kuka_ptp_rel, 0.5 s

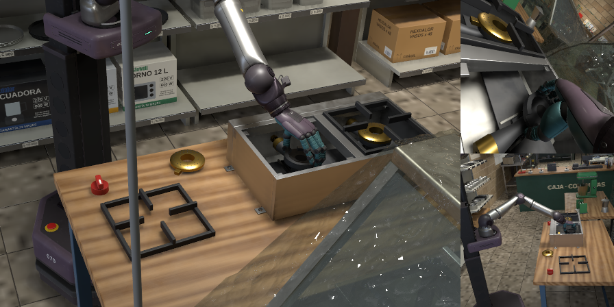R joints -21 75 -43 62 -80 -28 105, 795 29 93, 15 -4 -99, 97 20 14, 79, tips 14 2 124, 21 93 125, 5 99 125, -12 98 122, -27 92 108. Torso joints 734. Base. Camera 1596 -1296 1126, -51 65 -56, 77 64 4

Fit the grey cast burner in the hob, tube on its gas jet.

PTP_REL {A1 0.47, A2 -0.30, A3 0.76, A4 0.62, A5 2.00, A6 -0.14, A7 -2.27}
GRIP(64.0)
SET_ring({ring_x -0.7, ring_y 1.3, ring_z -0.7})
